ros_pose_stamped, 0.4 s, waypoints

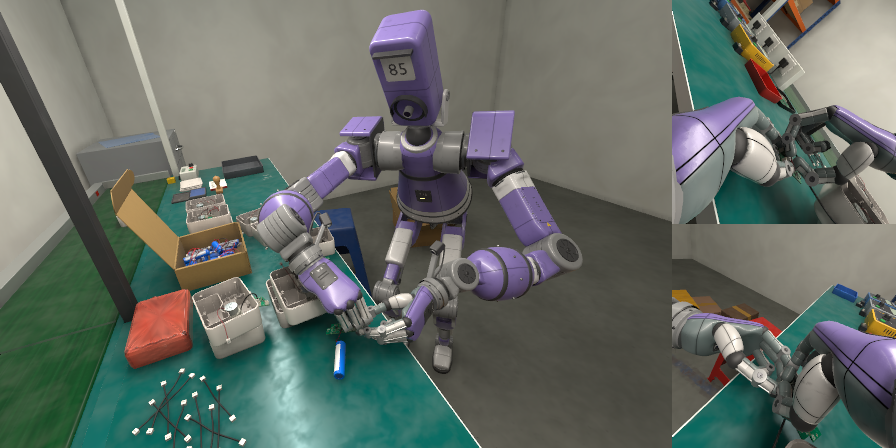R 679 12 50, -17 25 -95, 54 83 12, 0, tips 18 39 107, 19 55 108, 7 44 71, -10 41 62. L 671 18 51, 38 -92 -8, -92 -38 5, 7, tips 14 -42 123, 15 -76 126, 4 -54 123, -10 -40 66. Camera 1087 201 479, -79 -42 -45, -42 90 -9
right_pose: {position: {x: 0.6793, y: 0.0124, z: 0.0498}, orientation: {x: -0.274, y: -0.949, z: -0.097, w: 0.120}}
right_gripper: {position: 0.0000}
right_thumb: {thumb_x: 0.0182, thumb_y: 0.0390, thumb_z: 0.1066}
right_index: {index_x: 0.0186, index_y: 0.0552, index_z: 0.1084}
right_middle: {middle_x: 0.0068, middle_y: 0.0436, middle_z: 0.0707}
right_ring: {ring_x: -0.0100, ring_y: 0.0412, ring_z: 0.0623}
left_pose: {position: {x: 0.6706, y: 0.0176, z: 0.0506}, orientation: {x: 0.621, y: -0.396, z: 0.553, w: 0.390}}
left_gripper: {position: 0.0075}
left_thumb: {thumb_x: 0.0142, thumb_y: -0.0422, thumb_z: 0.1234}
left_index: {index_x: 0.0152, index_y: -0.0757, index_z: 0.1262}
left_middle: {middle_x: 0.0044, middle_y: -0.0537, middle_z: 0.1228}
left_ring: {ring_x: -0.0099, ring_y: -0.0402, ring_z: 0.0663}

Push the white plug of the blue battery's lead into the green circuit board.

right_pose: {position: {x: 0.6790, y: 0.0134, z: 0.0464}, orientation: {x: -0.274, y: -0.949, z: -0.097, w: 0.120}}
right_thumb: {thumb_x: 0.0182, thumb_y: 0.0430, thumb_z: 0.1046}
right_index: {index_x: 0.0196, index_y: 0.0502, index_z: 0.1064}
right_middle: {middle_x: 0.0068, middle_y: 0.0436, middle_z: 0.0676}
right_ring: {ring_x: -0.0100, ring_y: 0.0412, ring_z: 0.0593}
left_pose: {position: {x: 0.6709, y: 0.0172, z: 0.0508}, orientation: {x: 0.621, y: -0.396, z: 0.553, w: 0.390}}
left_gripper: {position: 0.0000}
left_thumb: {thumb_x: 0.0131, thumb_y: -0.0469, thumb_z: 0.1215}
left_index: {index_x: 0.0150, index_y: -0.0712, index_z: 0.1258}
left_middle: {middle_x: 0.0048, middle_y: -0.0536, middle_z: 0.1227}
left_ring: {ring_x: -0.0099, ring_y: -0.0400, ring_z: 0.0656}
